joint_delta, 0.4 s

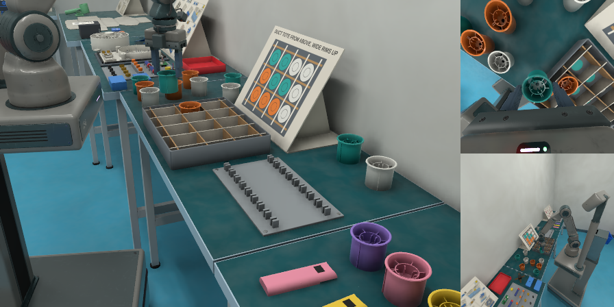R joints -37 16 -8 132 5 31 -36, 371 177 896, 0 1 -100, 87 -49 0, 62. Torso joints 493. Base. Camera 423 -1113 1236, 9 90 -43, 99 -10 -1

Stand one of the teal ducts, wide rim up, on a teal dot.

R606573493378509551387488 B500500500
